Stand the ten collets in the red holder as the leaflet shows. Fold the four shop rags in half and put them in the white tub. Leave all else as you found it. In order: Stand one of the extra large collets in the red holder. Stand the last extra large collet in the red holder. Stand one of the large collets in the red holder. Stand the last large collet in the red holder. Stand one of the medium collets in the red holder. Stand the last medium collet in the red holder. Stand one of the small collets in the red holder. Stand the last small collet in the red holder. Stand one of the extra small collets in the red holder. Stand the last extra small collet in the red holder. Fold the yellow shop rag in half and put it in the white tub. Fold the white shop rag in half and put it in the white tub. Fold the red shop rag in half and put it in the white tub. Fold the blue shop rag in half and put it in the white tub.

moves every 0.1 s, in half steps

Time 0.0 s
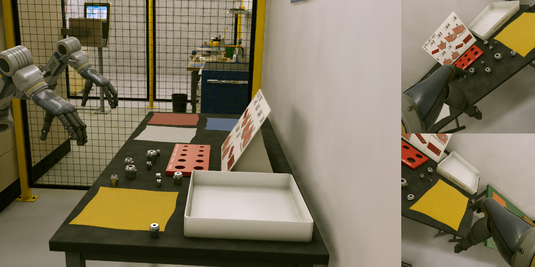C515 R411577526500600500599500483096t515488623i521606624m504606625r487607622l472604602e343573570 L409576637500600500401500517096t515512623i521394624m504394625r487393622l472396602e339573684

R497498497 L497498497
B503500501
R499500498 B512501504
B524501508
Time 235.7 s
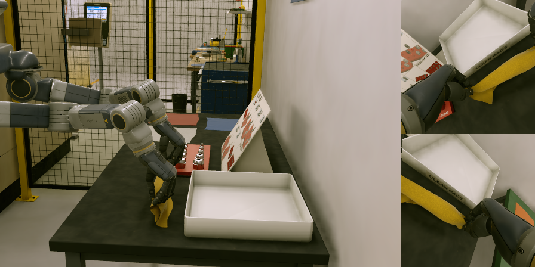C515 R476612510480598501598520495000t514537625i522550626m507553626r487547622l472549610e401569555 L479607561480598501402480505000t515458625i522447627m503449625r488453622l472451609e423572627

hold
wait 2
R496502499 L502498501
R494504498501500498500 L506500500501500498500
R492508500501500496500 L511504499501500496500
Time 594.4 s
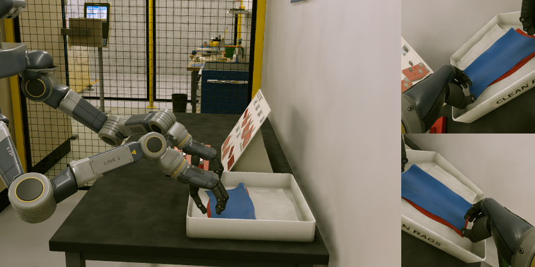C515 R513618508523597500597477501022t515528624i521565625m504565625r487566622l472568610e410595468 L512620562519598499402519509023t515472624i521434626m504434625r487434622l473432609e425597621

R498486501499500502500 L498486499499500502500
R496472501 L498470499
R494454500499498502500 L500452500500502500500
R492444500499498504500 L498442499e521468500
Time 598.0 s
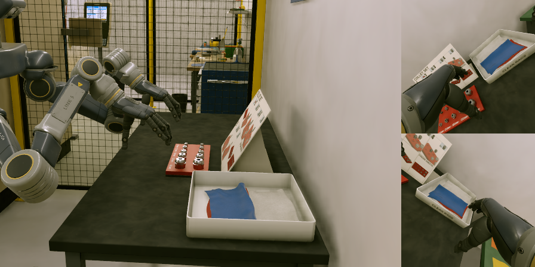C515 R468576519517599501599483502096t515488623i521605624m504606626r487607622l473602604e413579460 L471577584517599498402517512096t515512623i521394624m504394625r487393622l472396602e426590638

hold
hold
hold
hold
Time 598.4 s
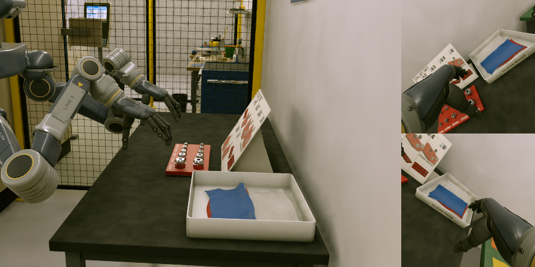C515 R469577519517599501599483502096t515488623i521605624m504606626r487607622l473602604e413579460 L471577584517599498402517512096t515512623i521394624m504394625r487393622l472396602e426590638

hold
hold
hold
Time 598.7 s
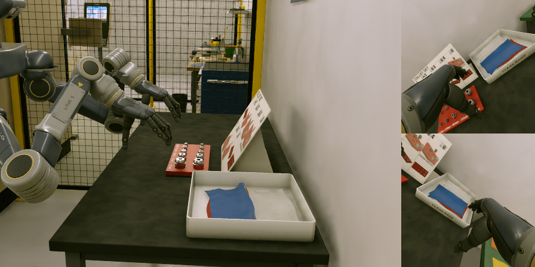C515 R469577519517599501599483502096t515488623i521605624m504606626r487607622l473602604e413579460 L471577584517599498402517512096t515512623i521394624m504394625r487393622l472396602e426590638

hold
hold
hold
hold
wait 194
done
